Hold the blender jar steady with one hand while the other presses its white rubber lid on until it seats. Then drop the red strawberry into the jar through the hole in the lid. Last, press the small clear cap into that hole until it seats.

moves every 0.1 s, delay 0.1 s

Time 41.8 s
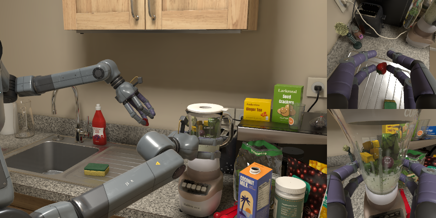C513 R535592516561521577578500438099t522440676i522558676m478555676r478444676e426592385 L485585587565576493488501401025t522522676i522478676m478477676r478523676e336556587

L517471458499503501500r500492497
L518471459499503501500
L519471459500503501500m500509497
L520471459500503501500r500491497
L521472459500503501500m500510497
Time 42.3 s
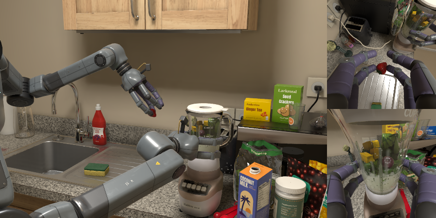C513 R535592516561521577578500438099t522440676i522558676m478555676r478444676e426592385 L494569564563577490483501401025t522522676i522478676m478477676r478523676e354560587

L523472461500502501500
L525473462500502501500
L528474462499503501500m500510497
L531475464499502501500
L534477466500502501500
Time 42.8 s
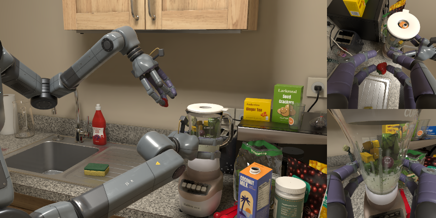C513 R535592516561521577578500438099t522440676i522558676m478555676r478444676e426592385 L507555542560579487479501402025t522522676i522478676m478477676r478523676e381561582

L537479468500502501500r500490498e549485484
L540482469500502500500
L543488472500502500500
L543495474m500511496r500490497
L537505480
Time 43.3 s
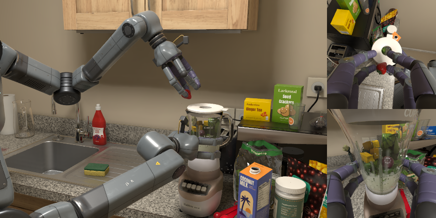C513 R535592516561521577578500438099t522440676i522558676m478555676r478444676e426593385 L527544525558580485475500403025t522522676i522478676m478477676r478523676e408553571

L528514487
L516518494r500489496
L507517499
L502511501
hold
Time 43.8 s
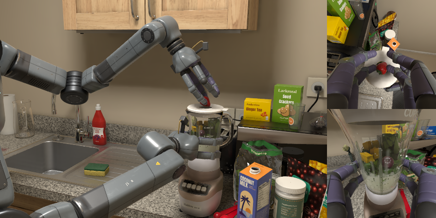C513 R535592516561521577578500438099t522440676i522558676m478555676r478444676e426593385 L540550517558580485475500403025t522522676i522478676m478478676r478523676e416552563

hold
L500500500
Lt500504500i500496500m500507497r500493496
Lt500509500i500490500m500500497r500500497
Li500491500m500499498r500502497
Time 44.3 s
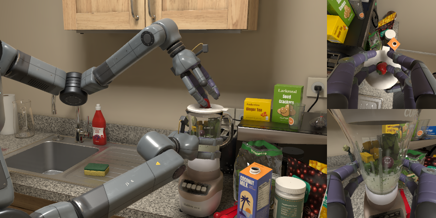C513 R535592516561521577578500438099t522440676i522558676m478555676r478444676e426592385 L540551517558580485475500403028t522524676i522476676m478477676r478523676e415552564

Lm500497498r500503498
Lt500502500m500497499r500503499
Lm500495501r500505501
L500498501t500504500i500497500m500491502r500508502
L497487503t500506500i500494500m500489503r500511503
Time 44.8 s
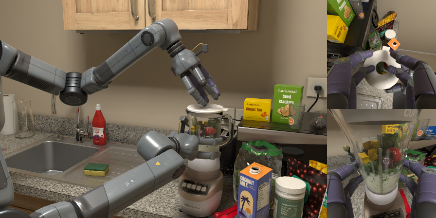C513 R535592516561521577578500438099t522440676i522558676m478555676r478444676e426592385 L540551517558580485475500403043t522531676i522469676m478472674r478528674e415552564

L491477507e500490508
L478479517500499499500m500495501
L466490527500498498500m500498500r500502500
L461503533499497497500
L461515535499497497500
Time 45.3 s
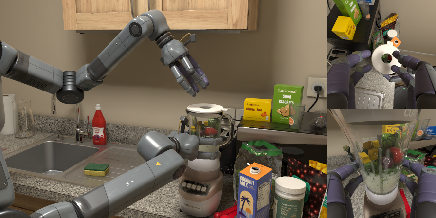C513 R535592516561521577578500438099t522440676i522558676m478555676r478444676e426593385 L529543526561578486477501403055t522537676i522463676m478463676r478537676e409552570

L466525534500497497500
L472532532500497497500
L478539530499496497500e449514513
L483544528499496497500
L487547526500496497500
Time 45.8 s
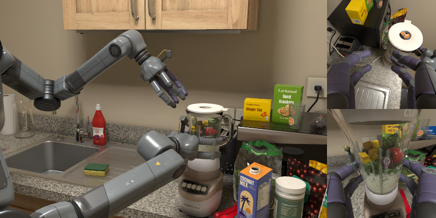C513 R535592516561521577578500438099t522440676i522558676m478555676r478444676e426592385 L514559544567574489484501401055t522537676i522463676m478462676r478538676e383562580

L490548523500497497500
L491549522500497496500
L492550521500496496500
L493551520499496496500e469508496
L494550519499496496500e474507495
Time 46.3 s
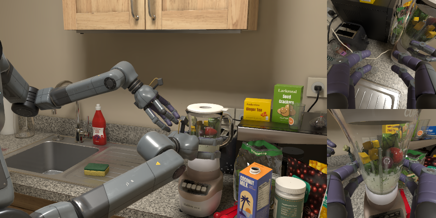C513 R535592516561521577578500438099t522440676i522558676m478555676r478444676e426592385 L509585557572569493490501400055t522537676i522463676m478462676r478538676e361568580

L496551517500497497500e479509491
L498551515500497497500e484511488
L500551512500497497500e490513487
L502549510500498498500e495513486
L504539506e500511488
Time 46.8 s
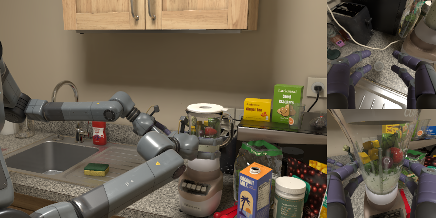C513 R535592516561521577578500438099t522440676i522558676m478555676r478444676e426593385 L508613565576565496495500400055t522537676i522463676m478462676r478538676e351573576

L504528502500499499500e502508491
L502514500e502505495
L501504500
hold
L500500500
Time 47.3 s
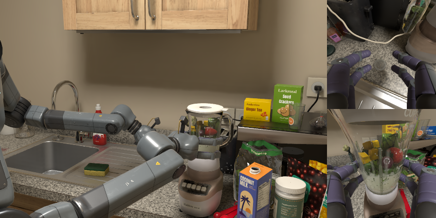C513 R535592516561521577578500438099t522440676i522558676m478555676r478444676e426593385 L509623566577564497496500400055t522537676i522463676m478462676r478538676e351577572

L501501501t500496500i500504500m500504500r500496500
L508508501t500496499i500505499m500505499r500495499
L516515501t500497500i500503500m500504500r500497500
L517518502t500496499i500506499m500506499r500495499
L514517502501500501500t500491498i500512497m500512497r500489497
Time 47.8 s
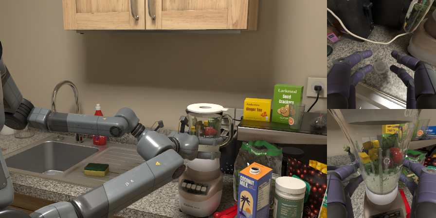C513 R535592516561521577578500438099t522440676i522558676m478555676r478444676e426593385 L514627567577564497496500400048t522533676i522467676m478467676r478534676e354578570

L509515501t500500501i500500501m500499500r500499500
L506513500t500503501i500496501m500496501r500503501
L503514501r500506502
L501513500i500497500
L500507500
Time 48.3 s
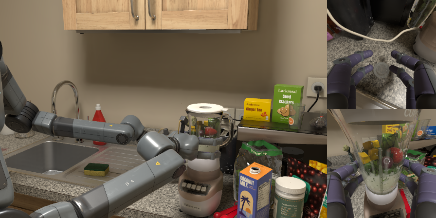C513 R535592516561521577578500438099t522440676i522558676m478555676r478444676e426593385 L518635567576565498496501400046t522533676i522467676m478467676r478533676e360581567

hold
L500500500
Lt500495500i500504500m500504500r500496500
Li500510500m500505500r500490500
Lt500495500i500505500m500505500r500495500
Lt500495500i500505500m500505500r500495500
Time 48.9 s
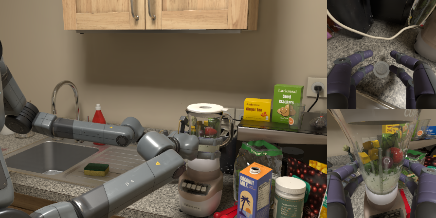C513 R535592516561521577578500438099t522440676i522558676m478555676r478444676e426593385 L518636567576565498496501400040t522530676i522470676m478469676r478530676e360581566

Lt500495500i500503500m500505500r500497500
Lt500499500i500501500m500501500r500499500
Lt500497498i500505498m500506498r500494498
Lt500493497i500511496m500512496r500487496
Lt500488496i500517494m500518494r500481494
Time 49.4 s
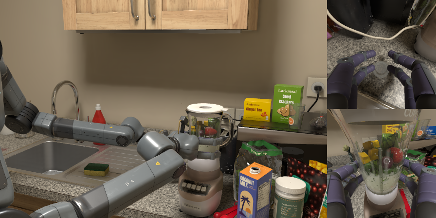C513 R535592516561521577578500438099t522440676i522558676m478555676r478444676e426593385 L518636567576565498496501400029t522525676i522476675m478473676r478526676e360581566

Lt500491497m500518494r500482494
hold
L500496500t500508504i500487506m500503501r500500501
L500491500i500485506
L500481500m500504501
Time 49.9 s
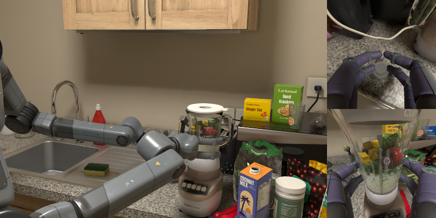C513 R535592516561521577578500438099t522440676i522558676m478555676r478444676e426593385 L518636567576565498496501400005t522515672i522490671m478474676r478524675e360581566

L501471498t500503501m500505499r500498500e498492510
L501459494500501500500m500505499r500497499
L501452491500502500500m500505498r500496499
L501448489500503500500m500506498
L501448488499503500500r500495499e504487514
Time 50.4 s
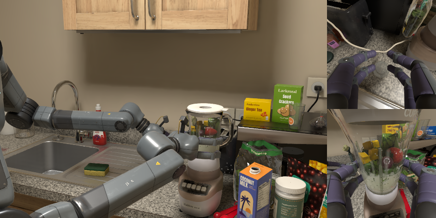C513 R535592516561521577578500438099t522440676i522558676m478555676r478444676e426592385 L518618565576565497495501400026t522523676i522477676m478475677r478526677e359578571

L501449486499503500500m500506498r500495498e506487514
L501449485500504500500r500494498
L501450484500504500500m500506498
L501450483500503501500r500493498
L501450483500503501500m500507498
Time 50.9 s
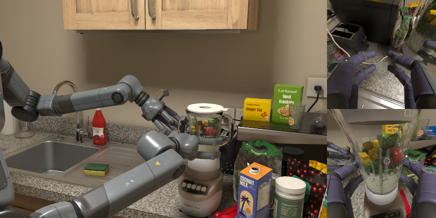C513 R535592516561521577578500438099t522440676i522558676m478555676r478444676e426593385 L518590557576564492489500401026t522523676i522477676m478476676r478526677e363572577

L502449482500504500500r500492498e518488508
L502450482500504500500
L502451482500503500500m500507497r500491497
L504451480499503500500m500508497
L506452479499504500500r500490497
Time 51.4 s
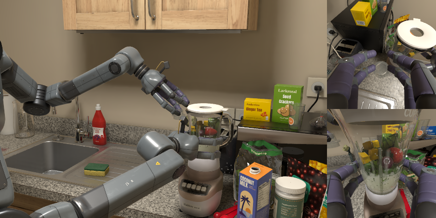C513 R535592516561521577578500438099t522440676i522558676m478555676r478444676e426593385 L518563547575565488483501401026t522523676i522477676m478475676r478525676e374566580

L511455475500504500500
L516460472500503500500m500509497e540485494
L524468468500503500500e543484490
L530476466500503500500m500510497r500490497
L532488465500503500500r500489497
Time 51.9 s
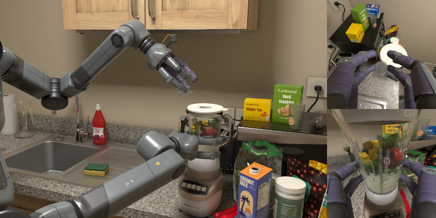C513 R535592516561521577578500438099t522440676i522558676m478555676r478444676e426593385 L525540532574565483477500403026t522523676i522477676m478475676r478525676e393559577

L531499467
L524511476m500511497
L514518486r500489497
L506521495r500488497
L502517499
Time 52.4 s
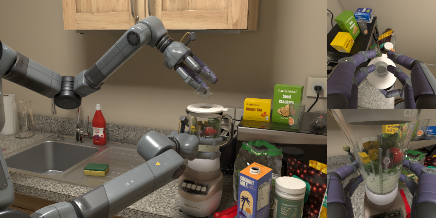C513 R535592516561521577578500438099t522440676i522558676m478555676r478444676e426593385 L538541517573565481475500403026t522523676i522477676m478475676r478525676e408557567

L501510500m500512497
L500504500500501500500r500488497
L500500500m500513497
hold
Lr500487496
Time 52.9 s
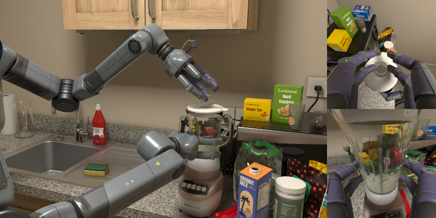C513 R535592516561521577578500438099t522440676i522558676m478555676r478444676e426593385 L539546517574565480474500403026t522523676i522477676m478475676r478524676e406559567

L500501501m500514496
L499502501
L499504501m500514495
L500504500r500486496
L501505500
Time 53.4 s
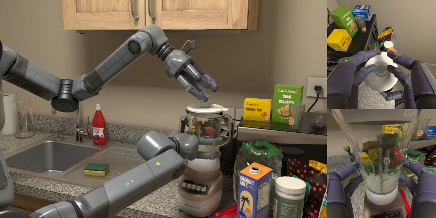C513 R535592516561521577578500438099t522440676i522558676m478555676r478444676e426593385 L539546517574565480474500403026t522523676i522477676m478475677r478524676e406560567

L500505500m500514495r500486495
L500505500m500515495e497500503
L500505500r500485495
hold
Lr500485495
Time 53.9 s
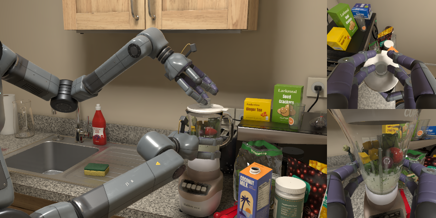C513 R535592516561521577578500438099t522440676i522558676m478555676r478444676e426593385 L539549517574565481474500403026t522523676i522477676m478476676r478524676e405560568

hold
Lm500516494
L500501500r500484494
L500504500
L500506500m500516494
L500508500
L500510501m500517494
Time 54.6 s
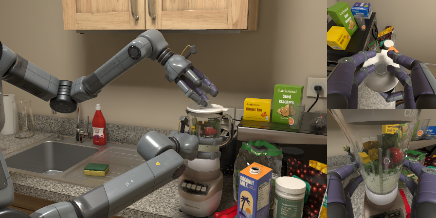C513 R535592516561521577578500438099t522440676i522558676m478555676r478444676e426593385 L539550517574565480474500403026t522523676i522477676m478475676r478524676e404561568

L500512501r500484495
L501514501m500518494
L501515501
Lr500483495
hold
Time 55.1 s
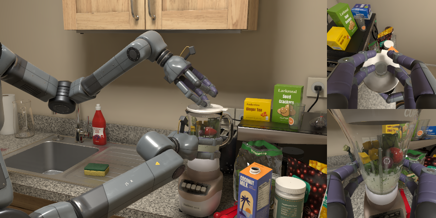C513 R535592515561521577578500438099t522440676i522558676m478555676r478444676e426593385 L538551517575563480474501403026t522523676i522477676m478475676r478524675e403562568

Lm500519494
L502514501
L501508501
Rt500526498i500460494m500462494r500538494 L501501500t500505500i500495500m500515495r500487496
Rt500509500i500486500m500487500r500513500 L501500500t500511500i500489500m500508496r500495497
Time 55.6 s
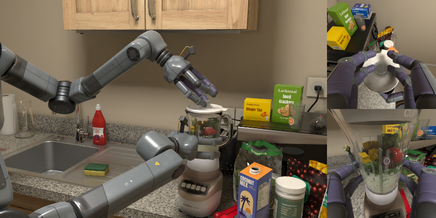C513 R535592515561521577578500438099t522440676i522558676m478555676r478444676e426593385 L538551517574564480474501403026t522523676i522477676m478475676r478524676e403562568

Rt500499500i500501500m500501500r500499500 Lm500506496r500497497
Rt500498500i500502500m500502500r500498500 Lm500504496r500498497
Rt500498500i500503500m500503500r500498500 Lm500503497r500499498
Rt500497500i500504500m500504500r500497500 Lm500502498r500501499
Rt500496500i500506500m500508500r500494500 Lm500500499r500502500
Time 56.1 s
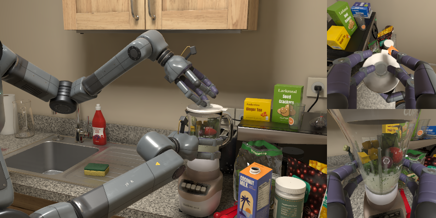C513 R535592516561521577578500438105t522436676i522560676m478558676r478440676e426593385 L539551517574565480474500403048t522534676i522466676m478474674r478525674e404561567

Rt500498500i500503500m500506500 Lm500499500r500503501
Rt500501500r500497500 Lm500497501r500504501
Lm500496502r500506502
R499500499t500499500i500503500m500503500r500498500 L500498500t500503500i500497500m500491502r500509502
R493498492t500490500i500511500m500511500r500489500 L499489501t500508500i500492500m500486502r500512501
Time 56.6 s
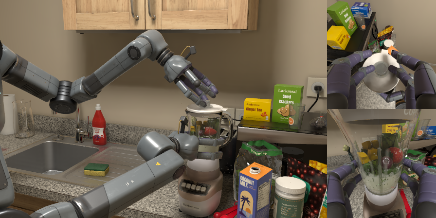C513 R535592516561521577578500438111t522435676i522565676m478564676r478435676e426593385 L538551517574565480474500403048t522534676i522466676m478472674r478530675e404561567

R486495482t500488500i500512500m500512500r500488500 L495478501i500492500
R479492473 L485470503
R475491467 L475468505e495491512
R473490465 L467471507e488493515
R473490466i500501500m500501500 L462477509e483497515
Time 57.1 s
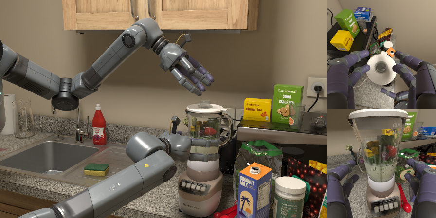C513 R527589505561521577578500438134t522423676i522576676m478576676r478423676e418591375 L533539518574565480474500403064t522542676i522458676m478458676r478541676e404558570

R474491468 L462482510e481499514
R477493471 L466484509e482499513
R483494477 L474488507
R489496485 L483492504
R496498493 L492497502
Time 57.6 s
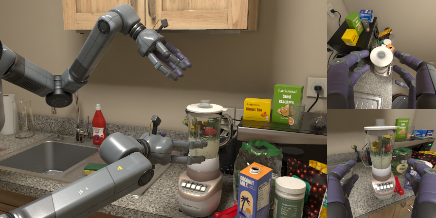C513 R514584489561521577578500438135t522423676i522577676m478577676r478423676e406583357 L514529523574564480474501403064t522542676i522458676m478458676r478542676e395557577

hold
R501501500 L501501501
hold
hold
hold
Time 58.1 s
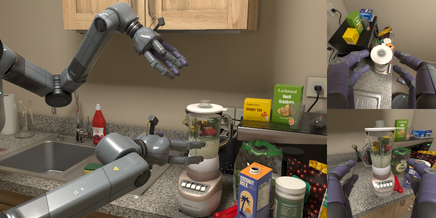C513 R513584487561521577578500438135t522423676i522577676m478577676r478423676e405582355 L512528524574565480474500403064t522542676i522458676m478458676r478542676e394557578

R499500500
R499500500 L499500500
hold
hold
hold
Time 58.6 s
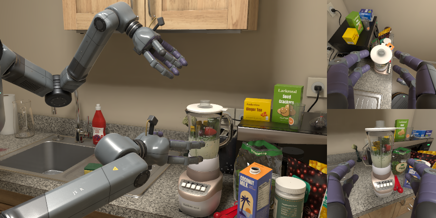C513 R512584487561521577578500438135t522423676i522577676m478577676r478423676e405582355 L512528524574565480474500403064t522542676i522458676m478458676r478542676e394557578

hold
hold
hold
hold
hold
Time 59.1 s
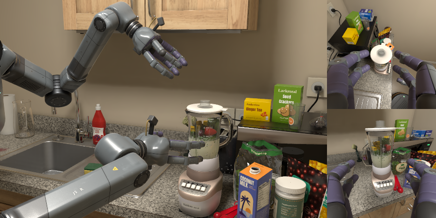C513 R512584487561521577578500438135t522423676i522577676m478577676r478423676e405582355 L512528524574565480474500403064t522542676i522458676m478458676r478542676e394557578

hold
hold
hold
hold
hold
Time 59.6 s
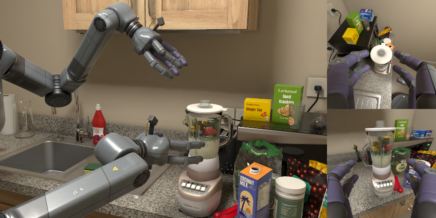C513 R512584487561521577578500438135t522423676i522577676m478577676r478423676e405582355 L512528524574565480474500403064t522542676i522458676m478458676r478542676e394557578

done
